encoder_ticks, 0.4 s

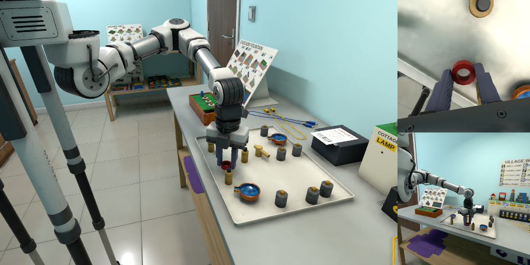R joints -33 102 103 126 88 73 -135, 582 -178 840, 0 0 -100, 69 -72 0, 32. Torso joints 624. Base. Camera 315 -689 1262, 29 83 -48, 93 -35 -4
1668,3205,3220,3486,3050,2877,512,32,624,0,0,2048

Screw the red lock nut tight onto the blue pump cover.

1490,3263,3139,3514,2960,2905,496,20,625,0,0,2048
